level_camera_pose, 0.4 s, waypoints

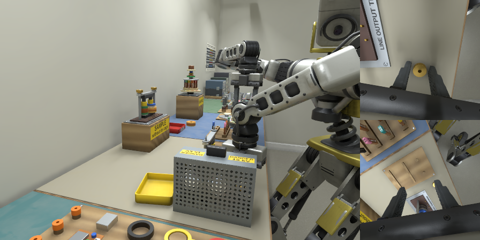R 258 140 922, 0 100 0, 83 0 -56, 58. L 177 323 608, 0 100 1, 83 0 -55, 36. Base. Camera 335, 0 22 98, 100 -2 0
R564535480500600500583500444058 L544581402500600501583500445036 B500500500

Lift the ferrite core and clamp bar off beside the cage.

R564535481500600500583500444058 L544573402500600501581500442036
